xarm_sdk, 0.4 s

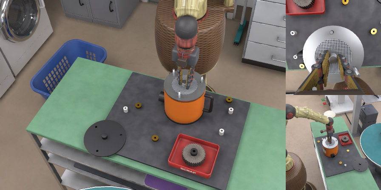R 541 -15 1056, 0 0 -100, -30 -96 0, 22. Base. Camera 1472 -16 2124, -62 -12 -78, -10 99 -7
arm.set_servo_cartesian([540.9, -15.0, 1055.9, -179.8, -0.1, -17.2])
arm.set_gripper_position(140)
base.move(0.0, 0.0, 0.0)

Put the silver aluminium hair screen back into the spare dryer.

arm.set_servo_cartesian([540.3, -14.1, 1047.6, -179.7, -0.2, -17.2])
arm.set_gripper_position(205)
